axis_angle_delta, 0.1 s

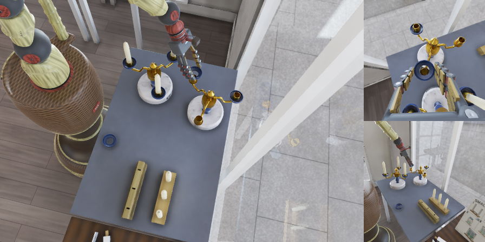R 595 245 241, 46 -8 -88, -17 -99 0, 61. Camera 762 -411 1247, -11 38 -92, 92 39 5

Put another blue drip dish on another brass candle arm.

position: -0.1 0.0 -0.2; gripper: 5.1
